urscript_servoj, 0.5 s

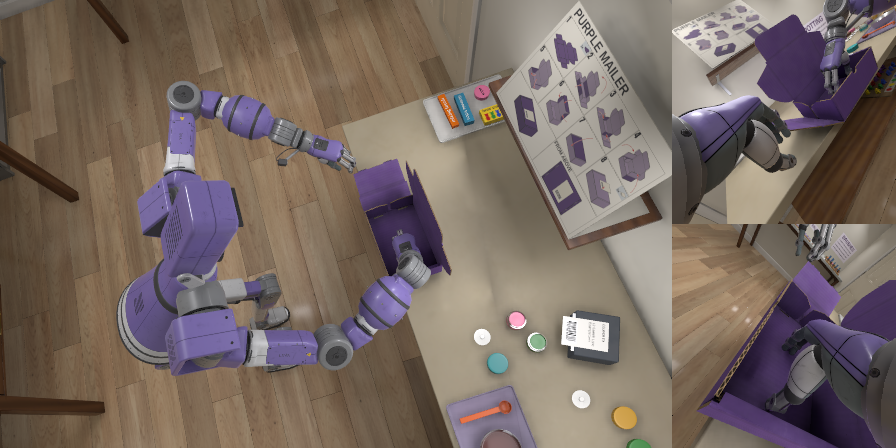R joints 90 17 -43 63 75 -79 -64, 619 -46 17, 11 1 -99, 1 100 1, 82, tips 14 -1 124, 23 96 125, 6 96 125, -10 41 65. L joints 154 80 -139 118 66 -13 22, 527 256 101, 32 -19 -93, -79 50 -37, 28, tips 15 -26 125, 24 -70 125, 6 -68 125, -10 -41 66. Torso joints 335. Base. Camera 520 -507 1599, -4 37 -93, 95 -28 -15
servoj([1.5653, 0.2962, -0.7521, 1.0939, 1.3169, -1.3813, -1.1140]) # right
rq_move(37) # right
set_thumb([0.014, -0.001, 0.124]) # right
set_index([0.023, 0.096, 0.125]) # right
set_middle([0.006, 0.096, 0.125]) # right
set_ring([-0.010, 0.041, 0.065]) # right
servoj([2.6899, 1.3940, -2.4340, 2.0655, 1.1473, -0.2354, 0.3754]) # left
rq_move(179) # left
set_thumb([0.015, -0.026, 0.125]) # left
set_index([0.024, -0.070, 0.125]) # left
set_middle([0.006, -0.068, 0.125]) # left
set_ring([-0.010, -0.041, 0.066]) # left
set_torso([0.335])
set_base([0.000, 0.000, 0.0000])

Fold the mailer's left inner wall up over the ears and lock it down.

servoj([1.5559, 0.2955, -0.7514, 1.0774, 1.3194, -1.3743, -1.1325]) # right
rq_move(33) # right
set_thumb([0.015, -0.002, 0.124]) # right
set_index([0.024, 0.096, 0.125]) # right
servoj([2.5224, 1.3901, -2.2699, 1.9009, 2.2282, -0.3009, -0.8243]) # left
rq_move(181) # left
set_index([0.024, -0.069, 0.125]) # left
set_middle([0.006, -0.069, 0.125]) # left
set_ring([-0.010, -0.040, 0.065]) # left
